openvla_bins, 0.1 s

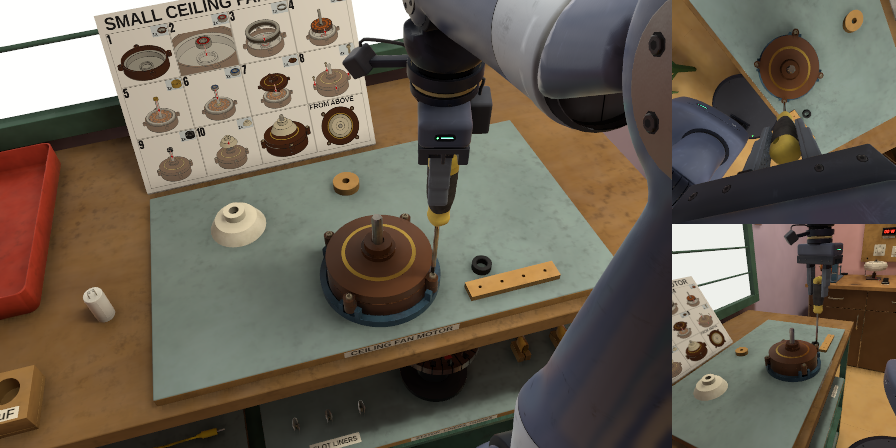R 112 -47 622, 8 67 74, 9 -74 66, 33. Base. Camera 674, -8 -68 -73

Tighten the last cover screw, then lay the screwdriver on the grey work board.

128 129 128 125 97 94 56 128 128 128
